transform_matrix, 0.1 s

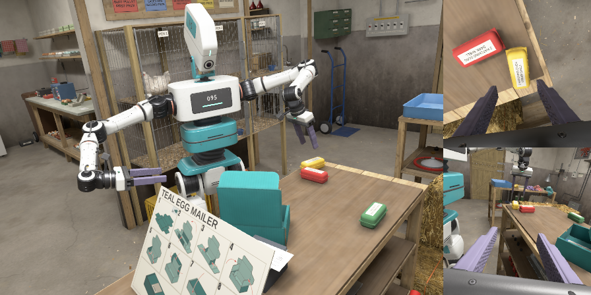R 420 -337 183, 0 98 -18, 100 0 0, 72. L 416 344 152, -2 34 -94, -100 -8 0, 72. Base. Camera 1549 -499 671, -88 33 -34, 38 92 -10
right matrix: 0.001 1.000 -0.001 0.420 0.176 0.001 0.984 -0.337 0.984 -0.002 -0.176 0.183; gripper: 0.072
left matrix: 0.080 -0.997 -0.025 0.416 -0.936 -0.083 0.342 0.344 -0.342 -0.004 -0.940 0.152; gripper: 0.072
base: 0.000 0.000 0.000

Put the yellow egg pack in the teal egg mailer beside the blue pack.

right matrix: 0.001 1.000 -0.003 0.420 0.177 0.002 0.984 -0.337 0.984 -0.001 -0.177 0.183
left matrix: 0.058 -0.998 -0.019 0.411 -0.938 -0.061 0.342 0.345 -0.343 -0.003 -0.939 0.124
